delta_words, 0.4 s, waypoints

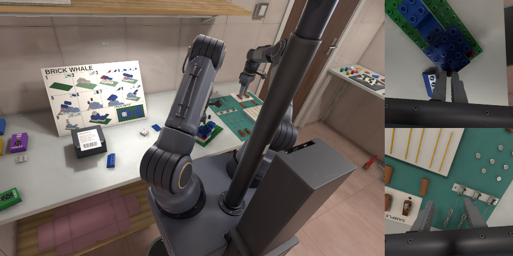R 384 628 1136, 0 100 0, -59 0 -81, 49. L 110 688 833, 0 100 0, 15 0 -99, 8. Base. Camera 1551, 9 63 77, 99 -13 0

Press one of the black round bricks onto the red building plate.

R left 29 down 12 near 19 cw 4 close 36 L up 1 tipaway 0 open 10 B500500500
